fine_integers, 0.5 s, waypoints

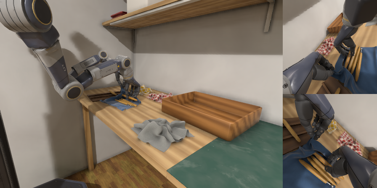R 543 15 803, -16 6 -99, 95 29 -13, 7, tips 17 35 125, 21 59 126, 4 56 125, -12 54 121, -28 53 110. L 555 125 846, 0 -13 -99, -83 55 -7, 0, tips 13 -43 124, 22 -51 126, 4 -51 125, -13 -47 122, -28 -49 109. Base. Camera 74 -766 1070, 56 78 -27, 81 -58 1
54271,1538,80340,-17792,-23892,656,750,1685,3488,12472,2057,5850,12585,387,5624,12481,-1244,5367,12136,-2766,5298,10954,55530,12503,84597,14575,-27119,1742,0,1273,-4260,12428,2241,-5146,12604,355,-5124,12488,-1258,-4654,12159,-2768,-4878,10901,0,0,0

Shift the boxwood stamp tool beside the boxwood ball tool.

54689,-934,80857,-18026,-24308,549,0,1699,5706,11651,2005,4522,12074,420,5112,12268,-1212,5156,12040,-2767,5292,10955,55147,13093,84120,14800,-26987,1763,0,1998,-7727,10554,1851,-3003,11582,524,-4152,12019,-1258,-4648,12159,-2776,-4925,10897,3,-19,2
